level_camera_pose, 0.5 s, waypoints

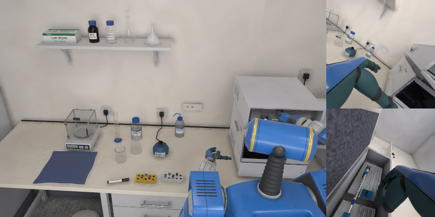R 660 768 1325, 13 23 97, -95 -25 18, 0, tips 18 38 107, 19 51 108, 6 43 74. L 317 942 1199, 83 27 48, 53 -12 -84, 96, tips 15 12 123, 21 -106 124, 4 -106 125. Base. Camera 2131, 0 48 88, 100 0 0
R665692581513523597405475518000t500500500i500500500m500500500 L579735550583527548553488416096t500500500i500500500m500500500 B500500500

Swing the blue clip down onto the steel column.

R666690582509507599401509509001t500503498i500497498m500500497 B500499500
